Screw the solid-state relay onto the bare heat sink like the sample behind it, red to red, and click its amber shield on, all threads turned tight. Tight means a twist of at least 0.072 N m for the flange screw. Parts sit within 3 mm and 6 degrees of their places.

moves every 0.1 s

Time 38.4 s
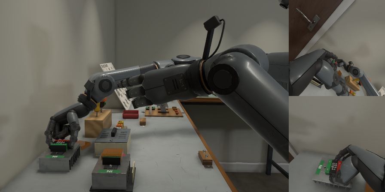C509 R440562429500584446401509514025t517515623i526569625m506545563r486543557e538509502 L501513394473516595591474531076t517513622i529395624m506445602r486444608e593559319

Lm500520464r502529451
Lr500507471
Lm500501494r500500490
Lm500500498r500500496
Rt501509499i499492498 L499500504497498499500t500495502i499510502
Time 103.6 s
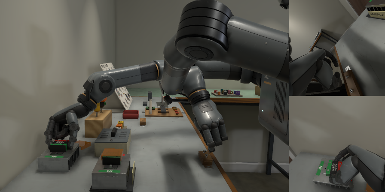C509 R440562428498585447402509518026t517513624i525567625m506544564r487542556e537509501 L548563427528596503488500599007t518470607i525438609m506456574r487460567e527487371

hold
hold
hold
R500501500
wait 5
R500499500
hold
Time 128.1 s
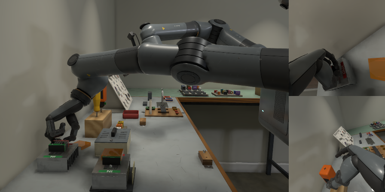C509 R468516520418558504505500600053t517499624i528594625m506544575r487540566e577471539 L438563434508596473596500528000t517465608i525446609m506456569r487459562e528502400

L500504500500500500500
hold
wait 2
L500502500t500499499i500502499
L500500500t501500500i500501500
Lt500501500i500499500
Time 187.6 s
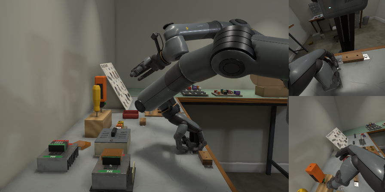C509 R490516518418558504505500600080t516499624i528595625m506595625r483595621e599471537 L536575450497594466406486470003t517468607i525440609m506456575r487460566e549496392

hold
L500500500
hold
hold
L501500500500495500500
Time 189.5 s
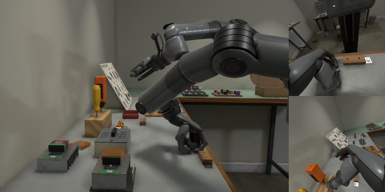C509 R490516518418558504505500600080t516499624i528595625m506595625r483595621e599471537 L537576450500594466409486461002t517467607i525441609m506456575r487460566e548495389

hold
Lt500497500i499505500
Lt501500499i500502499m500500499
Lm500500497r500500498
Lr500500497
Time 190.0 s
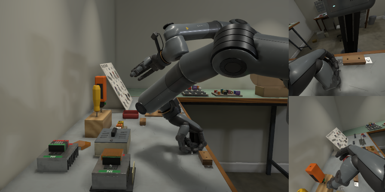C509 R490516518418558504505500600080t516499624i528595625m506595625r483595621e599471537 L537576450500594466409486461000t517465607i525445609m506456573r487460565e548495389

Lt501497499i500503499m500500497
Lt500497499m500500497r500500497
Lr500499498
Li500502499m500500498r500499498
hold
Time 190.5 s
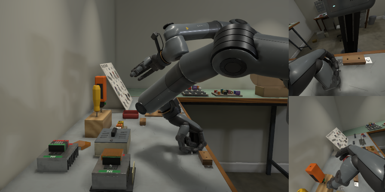C509 R490516518418558504505500600080t516499624i528595625m506595625r483595621e599471537 L537576450500594466409486461000t517464607i525446609m506456570r487459562e548495389

L500498500
L500496500
L500495500
L501493500
L501490500
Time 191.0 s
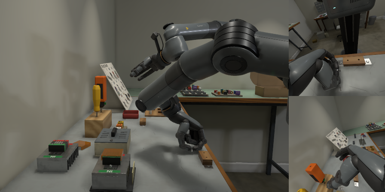C509 R490516518418558504505500600080t516499624i528595625m506595625r483595621e599471537 L537573450500594466409486461000t517464607i525446609m506456569r487459561e548494389

L500488500
L500487500
L500490500
hold
L500499500
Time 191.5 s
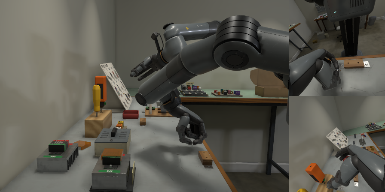C509 R490516518418558504505500600080t516499624i528595625m506595625r483595621e599471537 L537568450500594466409486461000t517464607i525446609m506456569r487459561e549492388

hold
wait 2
L501492497500506498500
L502486493500513497500
L503489490500520495500
L505496487499526494500e503498511
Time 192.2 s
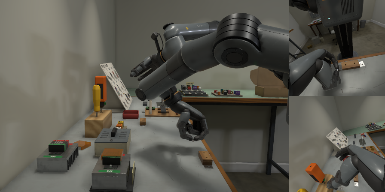C509 R490516518418558504505500600080t516499624i528595625m506595625r483595621e599471537 L538565448499594466404489474000t517464607i525446609m506456569r487459561e549490389

L505500487499529493500e504498512
L505500488499529493500
L504499489499529493500
L504499490499529494500
L504500491499529494500
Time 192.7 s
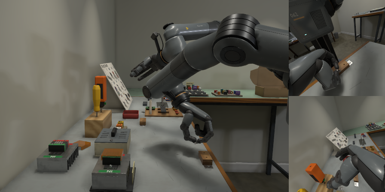C509 R490516518418558504505500600080t516499624i528595625m506595625r483595621e599471537 L540564442492594467404502528000t517464607i525446609m506456569r487459561e551489395

L503500492499529494500
L502499493499529494500
L502499493499529494500e506489509
L502500494499529493500e510482512
L502500495498529492500e510484511
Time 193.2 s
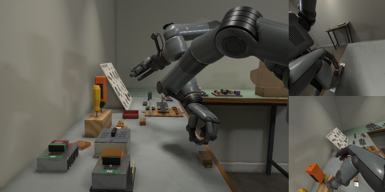C509 R490516518418558504505500600080t516499624i528595625m506595625r483595621e599471537 L541564438486595472434512574000t517464607i525446609m506456569r487459561e554484399

L502499496498528492500e507489507
L501499497498528492500e509486507
L500499497498528491500e512481509
L500499497497528491500
L501499498496528491500
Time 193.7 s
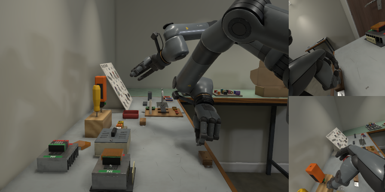C509 R490516518418558504505500600080t516499624i528595625m506595625r483595621e599471537 L542564436487596476484522596000t517464607i525446609m506456569r487459561e559476403

L501499498496528491500
L500498498495527491500
L500498498493527491500
L501498498492527492500e508489502
L501498498492527492500
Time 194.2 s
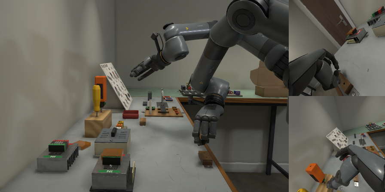C509 R490516518418558504505500600080t516499624i528595625m506595625r483595621e599471537 L542563435490595471539530587000t517464607i525446609m506456569r487459561e562471403

L501498498491527493500
L501498498489527494500
L502497498488527495500
L503497498488527496500
L503497498488526498500
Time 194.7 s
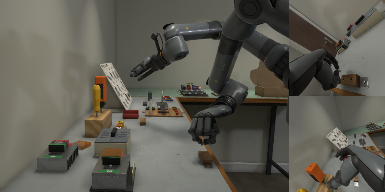C509 R490516518418558504505500600080t516499624i528595625m506595625r483595621e599471537 L543561433481589458582538543000t517464607i525446609m506456569r487459561e566465404

L502497497487526499500
L503498497487526500500e515487506
L503497496487526502500
L504497495487526504500e512491505
L504498495487526505500e504496501
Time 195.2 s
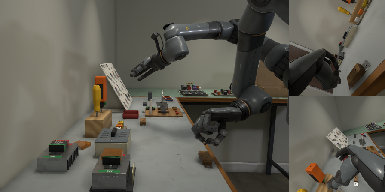C509 R490516518418558504505500600080t516499624i528595625m506595625r483595621e599471537 L544559431456576452589544488000t517464607i525446609m506456569r487459561e574459407

L503500495488526506500e500501501
L503503495490523506500e496504501
L503507497494514504500e492510502
L501511500498506502500e489514503
L500513500e488516503
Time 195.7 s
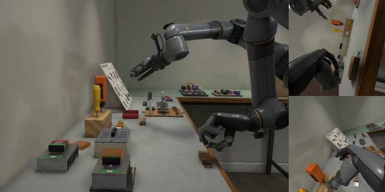C509 R490516518418558504505500600080t516499624i528595625m506595625r483595621e599471537 L544562430435564459575546453000t517464607i525446609m506456569r487459561e571463408

L500512500e489514503
L500507500e493509502
hold
hold
hold
hold
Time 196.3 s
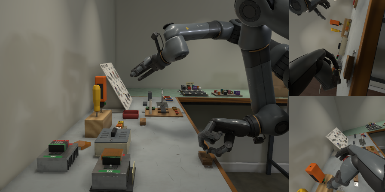C509 R490516518418558504505500600080t516499624i528595625m506595625r483595621e599471537 L544565430435564459575546454000t517464607i525446609m506456569r487459561e568467409

L500502501e497503498
L500503502e494507497
L500504501e495506499
L500504500e497504502
L500503500
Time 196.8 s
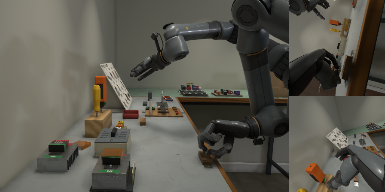C509 R490516518418558504505500600080t516499624i528595625m506595625r483595621e599471537 L544567431435564459576546454000t517464607i525446609m506456569r487459561e566469408

L500502501
hold
L500501500
hold
hold
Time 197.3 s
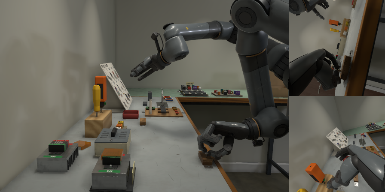C509 R490516518418558504505500600080t516499624i528595625m506595625r483595621e599471537 L544568431435564459575546454000t517464607i525446609m506456569r487459561e566470409

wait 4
L500501500
hold
L500501500
L500501499
L500501499
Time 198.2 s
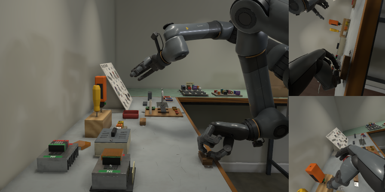C509 R490516518418558504505500600080t516499624i528595625m506595625r483595621e599471537 L544568431435564459575546454000t517464607i525446609m506456569r487459561e566470409

hold
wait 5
L501501500
hold
L500501500
hold
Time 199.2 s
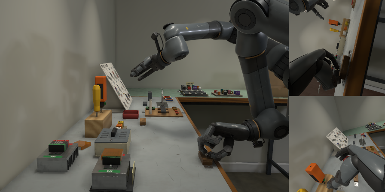C509 R490516518418558504505500600080t516499624i528595625m506595625r483595621e599471537 L544568431435564459575546454000t517464607i525446609m506456569r487459561e565471410

L500500500
hold
hold
hold
hold
L500500500
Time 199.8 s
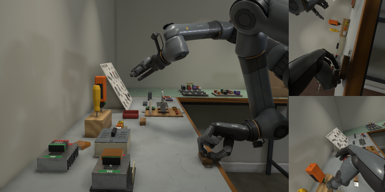C509 R490516518418558504505500600080t516499624i528595625m506595625r483595621e599471537 L544569431435564459575546454000t517464607i525446609m506456569r487459561e565471410

hold
hold
Lt501499500
Lt501500500i500501500
Lt500501500i500499500
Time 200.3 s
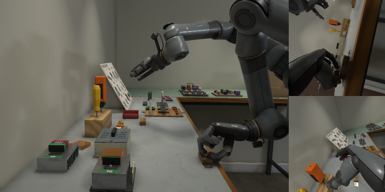C509 R490516518418558504505500600080t516499624i528595625m506595625r483595621e599471537 L544569431435564459575546454000t517465607i525446609m506456569r487459561e565471410

Lt500502500i500498500
Lt499503500i500497500
Lt500505500i501493500m500500501r500500501
Lm500500503r500501503
Lt501502500m500500504r500501504
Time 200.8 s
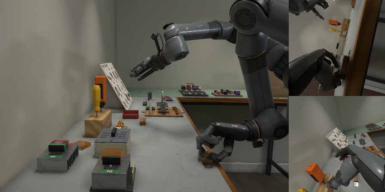C509 R490516518418558504505500600080t516499624i528595625m506595625r483595621e599471537 L544569431435564459575546454004t517469607i525440609m506456570r487459562e565471410

Lm500500504r500501504
Lt501501501m500500503
hold
hold
Lt501502501
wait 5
Lt501503502
hold
hold
L500495500
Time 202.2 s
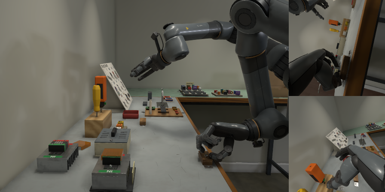C509 R490516518418558504505500600080t516499624i528595625m506595625r483595621e599471537 L544568431435564459575546454005t517469608i525438609m506456575r487460566e565471409

L500490500500499498500
L499489500503497493500t500500499
L499490500506495488500
L499492499507494486500t499498499
L499494499508494485500
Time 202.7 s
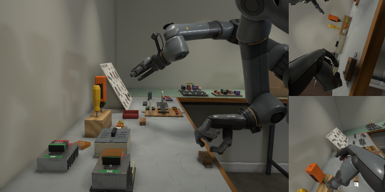C509 R490516518418558504505500600080t516499624i528595625m506595625r483595621e599471537 L544564431446574460583539460007t518471608i525438609m506456575r487460566e564463397

L499495500508493484500
L499496501508493484500
L498498500507494485500
L498501500507494485500
L498502500508493484500
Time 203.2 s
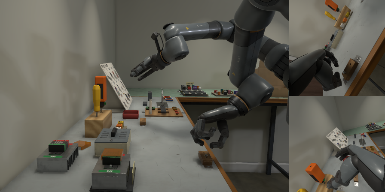C509 R490516518418558504505500600080t516499624i528595625m506595625r483595621e599471537 L544563431478592469596515477006t517469608i525438609m506456575r487460566e561462377

L498502500508494485500
L499506499505496489500
L500509499503497494500
L500507500
hold
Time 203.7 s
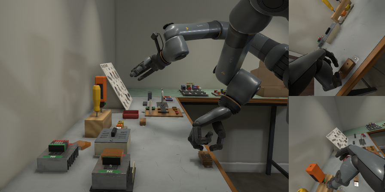C509 R490516518418558504505500600080t516499624i528595625m506595625r483595621e599471537 L544566431496597476599500485006t517469608i525438609m506456575r487460566e559466368

hold
hold
hold
L500501499505500499500
L499503498509500498500
L499504497
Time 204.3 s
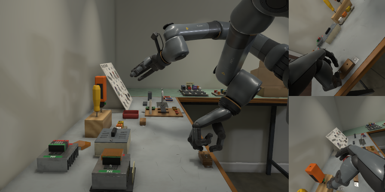C509 R490516518418558504505500600080t516499624i528595625m506595625r483595621e599471537 L544567431497598483599500484006t517469608i525438609m506456575r487460566e559467364

L499505498502500499500
L500505500
L500504501
L500503500
L500502500
